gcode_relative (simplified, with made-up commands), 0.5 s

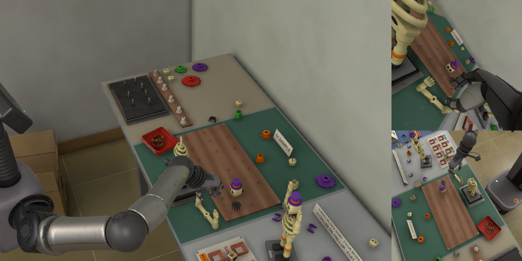R 553 -209 89, 0 0 -100, 100 -7 0, 26, tips 13 20 104, 20 59 105, 5 59 105, -8 34 55. Base. Camera -61 -1037 1245, 43 62 -66, 83 -56 1

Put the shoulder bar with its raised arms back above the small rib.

G91 G1 X-1.1 Y-0.8 Z-51.1 A0.0 B0.0 C1.7 S26.3
